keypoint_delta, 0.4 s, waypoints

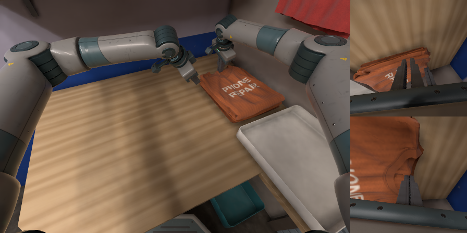R 247 481 734, 18 93 32, -41 -23 88, 2. L 91 413 552, 45 80 40, -41 -21 89, 10. Base. Head 0 50. Camera 1348, 0 77 64, 100 0 0

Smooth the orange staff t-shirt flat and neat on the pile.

R498500505499501499495498506 L500500500 B499500500 E498500
